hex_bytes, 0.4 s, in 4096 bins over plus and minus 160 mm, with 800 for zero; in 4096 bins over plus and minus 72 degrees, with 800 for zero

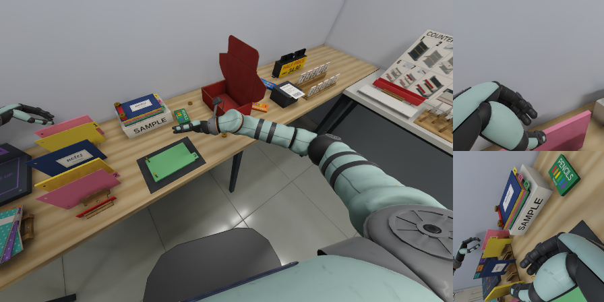R -158 396 360, -87 -22 -44, -45 71 54, 23, tips 12 22 105, 18 57 106, 3 58 105. L -613 401 394, 50 80 34, 57 -1 -82, 19, tips 12 -24 104, 18 -55 105, 4 -55 105. Base. Camera 544, 3 82 56, 100 -4 0

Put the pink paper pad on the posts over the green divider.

800800800800800800B538008008008008008008008008007A97FE87B8088057FEC3E800800800800800800800800800800800800
